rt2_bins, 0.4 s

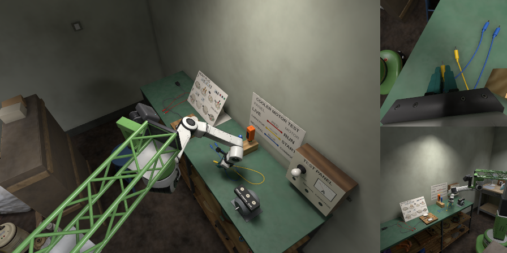R 772 -31 65, 2 50 -87, 99 11 8, 11. Base. Camera 25 -433 1336, 54 44 -72, 54 -84 -10

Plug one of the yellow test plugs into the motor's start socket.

0 118 89 147 78 106 142 255 128 128 128
